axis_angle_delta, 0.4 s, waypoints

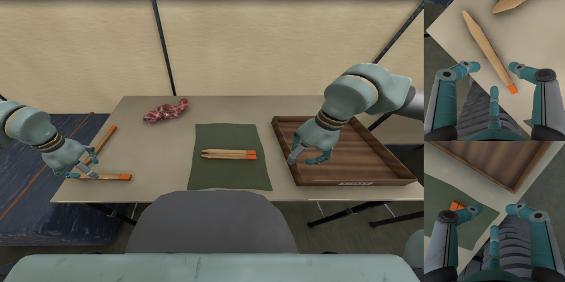R 357 -284 142, 0 0 -100, -100 0 0, 47, tips 0 -32 147, 27 16 146, -27 16 146. L 347 445 69, 0 0 -100, 100 -3 0, 59, tips 0 37 146, 32 -19 146, -32 -19 147. Base. Head 0 50. Camera 101 1 529, 64 0 -77, 0 -100 0

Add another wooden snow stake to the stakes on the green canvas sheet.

right position: 0.0 0.0 0.0; gripper: 4.8; thumb: 0.0 0.0 0.0; index: 0.0 0.0 0.0; middle: 0.0 0.0 0.0
left position: -0.1 -0.2 -5.0; gripper: 5.8; thumb: 0.0 0.0 0.0; index: 0.0 0.0 0.0; middle: 0.0 -0.1 -0.1
base: 0.0 0.0 0.0
